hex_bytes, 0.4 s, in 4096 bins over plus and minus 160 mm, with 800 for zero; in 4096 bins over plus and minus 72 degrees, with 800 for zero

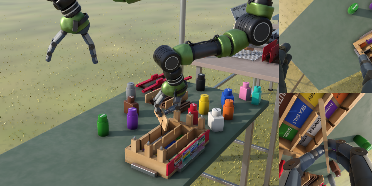R 82 608 1266, -32 92 21, -94 -29 -19, 0, tips 0 -8 144, 12 9 146, -12 9 146. L -221 365 1170, -16 99 5, 97 15 19, 126, tips 0 75 145, 12 -74 147, -12 -74 147. Base. Camera 1529, 0 39 92, 100 1 0

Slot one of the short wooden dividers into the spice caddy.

AE79167A67DC8814FCFFF800800800800800800800800800800800800800800800000800800800800800800800800800800800800
